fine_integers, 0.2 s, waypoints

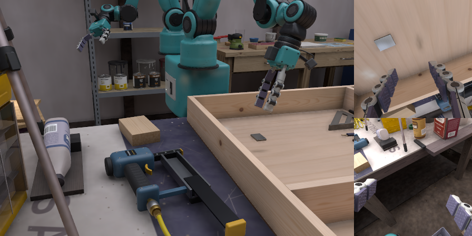R 452 -36 219, 41 76 -51, 74 -60 -31, 116. L 7 665 136, 36 6 -93, 16 98 13, 58. Camera 500 1443 413, -27 -90 -34, -96 29 0
45196,-3609,21891,-21300,-7890,-9727,11600,726,66496,13558,2612,27622,1387,5803

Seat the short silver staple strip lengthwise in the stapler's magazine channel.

45183,-3569,21894,-21292,-7884,-9742,11598,-1790,63094,9192,1001,27878,23,5803
